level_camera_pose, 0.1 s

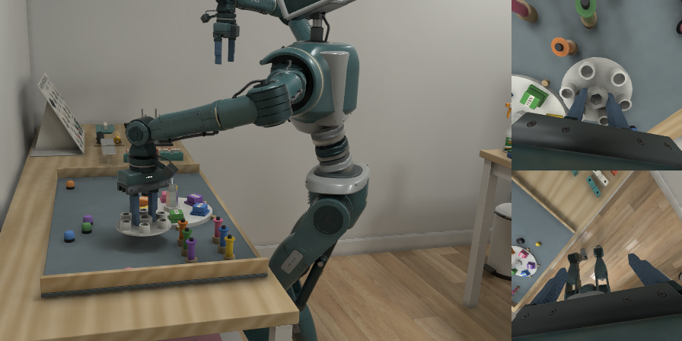R -99 168 1989, 0 100 0, 31 0 95, 110. L -244 483 1272, 0 100 0, -74 0 -67, 33. Base. Camera 557, 1 27 96, 100 -4 0
R475542747500600500531500595110 L439621568500600500426500433033 B500500500

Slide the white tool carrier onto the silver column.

L440612576500600500427500432024
